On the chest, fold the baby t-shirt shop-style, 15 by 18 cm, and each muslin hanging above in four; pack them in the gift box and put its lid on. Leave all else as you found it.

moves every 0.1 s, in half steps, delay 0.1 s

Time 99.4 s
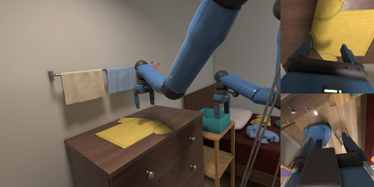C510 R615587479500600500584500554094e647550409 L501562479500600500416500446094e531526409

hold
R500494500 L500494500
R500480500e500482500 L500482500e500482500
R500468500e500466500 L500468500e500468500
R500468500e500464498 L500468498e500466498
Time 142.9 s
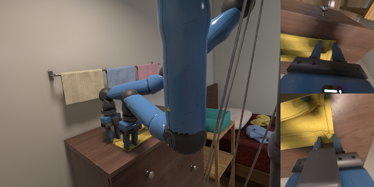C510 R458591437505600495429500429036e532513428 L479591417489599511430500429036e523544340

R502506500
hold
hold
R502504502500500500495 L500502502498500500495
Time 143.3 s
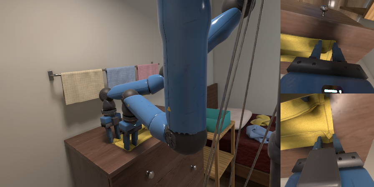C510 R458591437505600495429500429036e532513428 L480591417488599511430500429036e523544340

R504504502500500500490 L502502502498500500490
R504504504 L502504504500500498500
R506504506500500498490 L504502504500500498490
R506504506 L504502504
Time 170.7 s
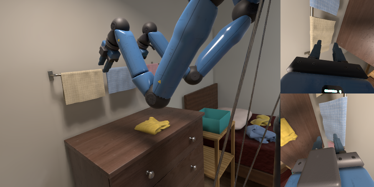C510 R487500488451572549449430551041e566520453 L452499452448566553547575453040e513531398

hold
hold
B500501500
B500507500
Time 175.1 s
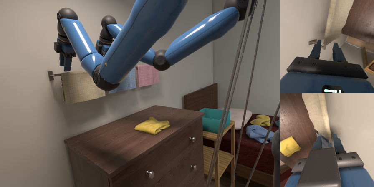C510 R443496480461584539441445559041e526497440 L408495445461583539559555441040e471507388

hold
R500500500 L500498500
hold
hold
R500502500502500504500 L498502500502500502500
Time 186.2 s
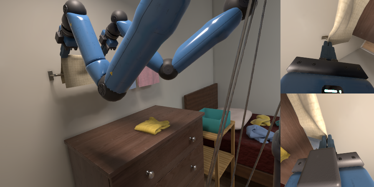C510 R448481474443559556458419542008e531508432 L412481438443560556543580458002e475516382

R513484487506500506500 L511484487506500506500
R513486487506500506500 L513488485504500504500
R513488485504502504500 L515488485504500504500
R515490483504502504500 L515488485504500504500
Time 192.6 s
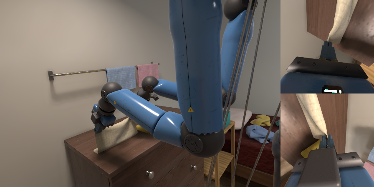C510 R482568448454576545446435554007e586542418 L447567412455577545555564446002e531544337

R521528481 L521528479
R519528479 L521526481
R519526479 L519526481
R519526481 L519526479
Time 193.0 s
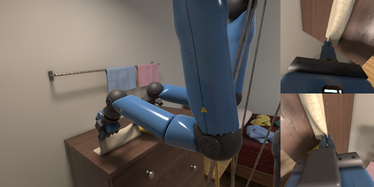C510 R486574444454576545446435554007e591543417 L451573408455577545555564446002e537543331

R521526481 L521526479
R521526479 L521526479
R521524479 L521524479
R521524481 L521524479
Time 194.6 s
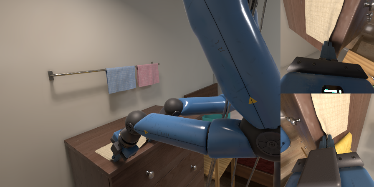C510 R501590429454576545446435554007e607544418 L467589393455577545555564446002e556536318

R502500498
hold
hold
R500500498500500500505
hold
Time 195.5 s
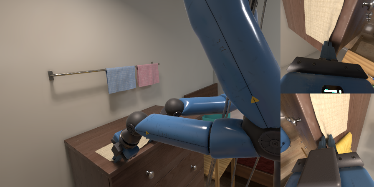C510 R502589429453576546446435553015e607544418 L467589392455577545555564446002e556535317

R502500498498500500505
R502498498
R504496498500500498500
R504492496
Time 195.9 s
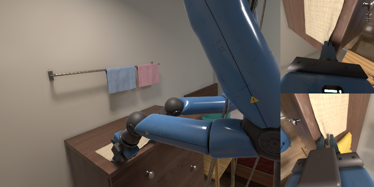C510 R502589429454576545446435554020e607544418 L467589392455577545555564446002e556535317

R504488494
R506486492500498498500
R508484492502496498500
R508484492504496498500
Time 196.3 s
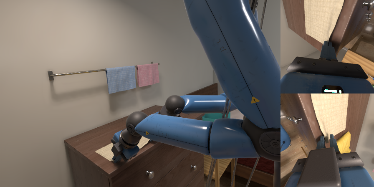C510 R503586427454576545445436553020e608544419 L467589392455577545555564446002e556535317

R504484494504494496504
R498486496504492496500
R492488496504492494508
R488486499504488490500
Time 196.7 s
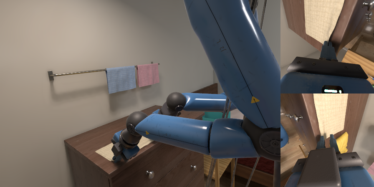C510 R503583426454576545440436548020e608544419 L467589392455577545555564446002e556535317

R482486501503484488508
R478488501505482484500
R476488499505480482504
R472486499505478482500
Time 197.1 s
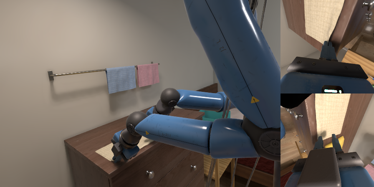C510 R499580426457580543428441537036e603544418 L467589392455577545555564446002e556535317

R470488499505476482500
R468490500505474480500
R466490500505472480500
R464490500503472480500
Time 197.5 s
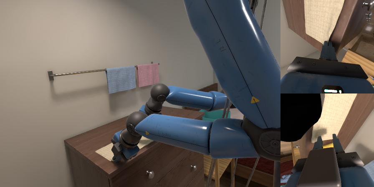C510 R492578426462584538415452520036e594543416 L467589392455577545555564446002e556535317

R464492498503472482500
R464494498503474484500
R466496498503476484500
R466498496503474484500
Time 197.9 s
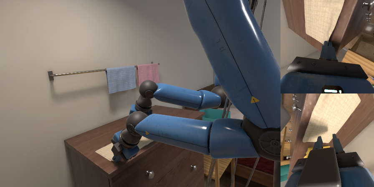C510 R484576425466588533407464500036e583542415 L467589392455577545555564446002e556535317

R464500496503474484500
R458502494501474484500
R453502490501474486500
R451504488501472486500
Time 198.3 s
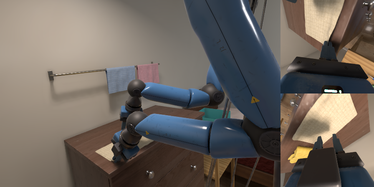C510 R475576424471592529405477480036e572539414 L467589392455577545555564446002e556535317

R449504488499470484500
R447504488499472486500
R449506488499472488500
R451506490499472488500
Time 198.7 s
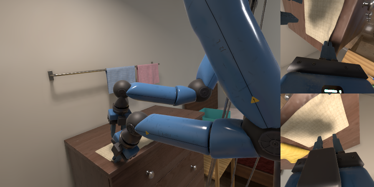C510 R464578421476594523410487459036e559533414 L467589392455577545555564446002e556535317

R451506490499474488500
R457506490500476490500
R461506490500480492500
R468508494500482494500
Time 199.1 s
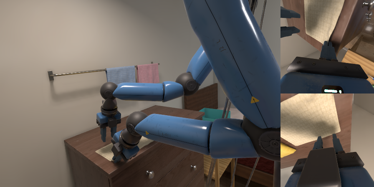C510 R454580419481596519419495442036e546525413 L467589392455577545555564446002e556535317

R474508495500484496500
R480510497500488496500
R482512497500490496500
R484514499500490498500
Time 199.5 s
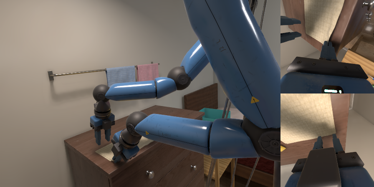C510 R448582418483597517425499434036e538518413 L467589392455577545555564446002e556535317

R488514499500492498500
R492512498500494498500
R494508498
R498504500500498500500
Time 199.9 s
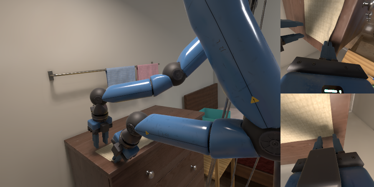C510 R445585417484597516429500429036e534513413 L467589392455577545555564446002e556535317

hold
hold
hold
R500504500
R500508500
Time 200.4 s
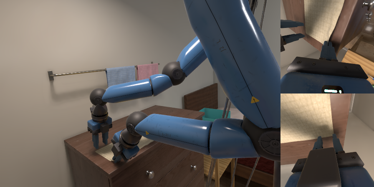C510 R445585417484597516430500429036e533512413 L467589392455577545555564446002e556535317

R500510502498500500500
R500512502498500498500
R500512502
R500510502
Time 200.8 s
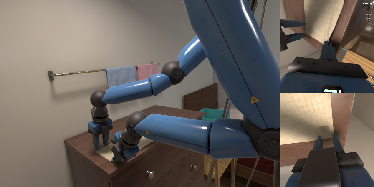C510 R445588418485598515429500429036e532511413 L467589392455577545555564446002e556535317

R502510502
R500508500
R500508500
R500506500
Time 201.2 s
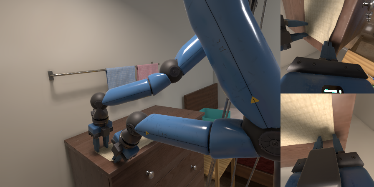C510 R445590418485598515429500429036e531509413 L467589392455577545555564446002e556535317

R500506500
hold
hold
hold
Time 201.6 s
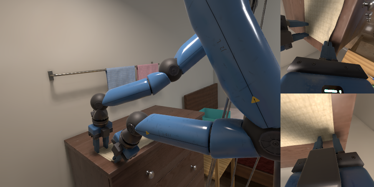C510 R445591418485598515429500429036e530508413 L467589392455577545555564446002e556535317

R502504502500500500495
R504504504500500500490
R506504504
R506504504500500498490
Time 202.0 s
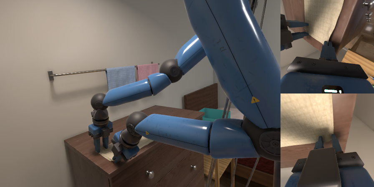C510 R445591418484598515430499429026e531509414 L467589392455577545555564446002e556535317

R506504506
R506504506500500500497
R506504506
R508504506500500500495
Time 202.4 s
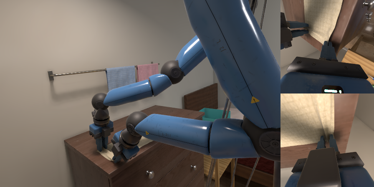C510 R446591419484598515430499429018e532511414 L467589392455577545555564446002e556535317

R506504506
R506504506500500498496
R506504506
R506504504502500500497
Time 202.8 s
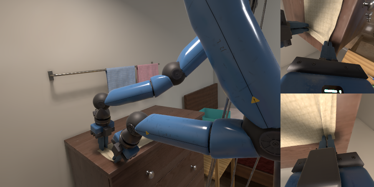C510 R447591420485598514430499429008e533512415 L467589392455577545555564446002e556535317

R506504504
R506504504500500498505
hold
R502504502500500500500
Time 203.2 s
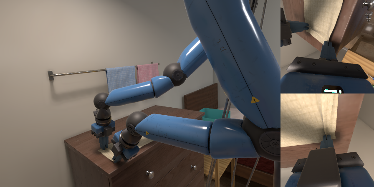C510 R448591420485598515430500429002e534514415 L467589392455577545555564446002e556535317

R502504502500500500495
hold
hold
hold
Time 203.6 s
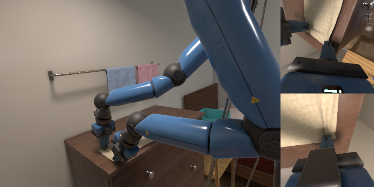C510 R448591421485598515430500429004e534514415 L467589392455577545555564446002e556535317

hold
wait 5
R500502498500500500510
R498500496500500500514
R494498494
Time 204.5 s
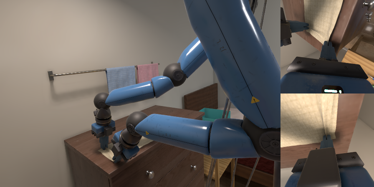C510 R448591420485598514429500429002e534514415 L467589392455577545555564446002e556535317

R494496494500500500521
R496496494
R496496494500500500515
R494494494
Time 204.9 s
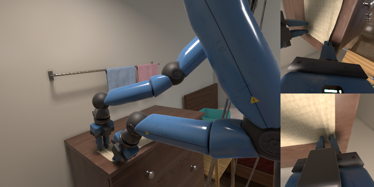C510 R447590419485598514430500429029e533512414 L467589392455577545555564446002e556535317

R494494494500500500506
R496496496
R496496496500500500506
R496498494
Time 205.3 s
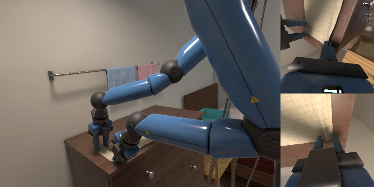C510 R446589418485598515430500429042e531510414 L467589392455577545555564446002e556535317

R496500494
hold
hold
hold
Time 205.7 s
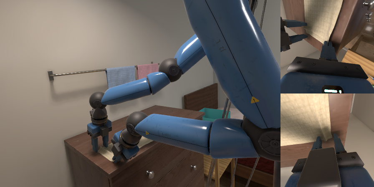C510 R445589417485598515430500429042e530508413 L467589392455577545555564446002e556535317

R500498500 L500498500
Re504512500 Le502506500
R500498500e508528500 L500498500e502516498
Re510538500 Le502524498
Re510542500 Le502528498
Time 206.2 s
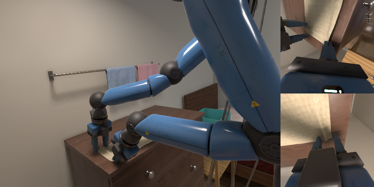C510 R445589417485598515430500429042e531511413 L467589392455577545555564446002e557537317

Re508544500 Le502534498
Re506546500 Le500538500
Re504544500 Le500538500
Re504540500 Le500538500
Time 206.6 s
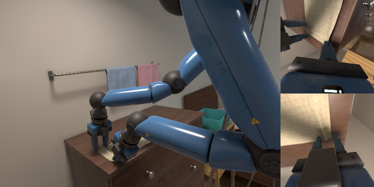C510 R445589417485598514430500429042e533521413 L467589392455577545555564446002e557544317

R500500500e502536500 L500500500e498534500
Re500530500 Le498530502
Re500524500 L500500500e498524502
R500502500 Le500516500
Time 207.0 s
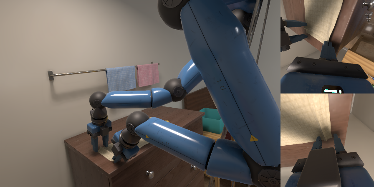C510 R445589417485598514430500429042e534529413 L467589392455577545555564446002e557552317

hold
R500500500
hold
hold
R502500500498500496500
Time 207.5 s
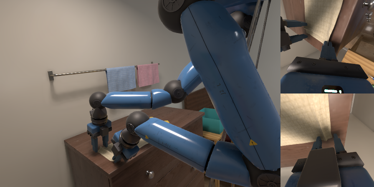C510 R445589417485598515430500429042e533531413 L467589392455577545555564446002e556554317

R502500498496500492500
R502500498493500488500
R502502498493500486500
R502502498493500484500
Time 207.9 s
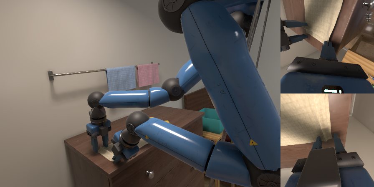C510 R445589417490599512430502429042e531528414 L467589392455577545555564446002e556554317

R502502500493502486500
R502502500494502490500
R504502498494500492500
R504502498496500494500
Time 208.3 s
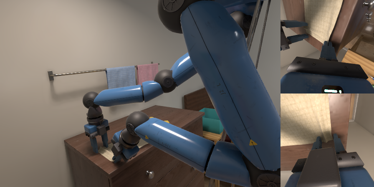C510 R445590417500600507429505430042e524518415 L467589392455577545555564446002e556554317

R502504500
R500504500
R500504500
R500504500498500498500
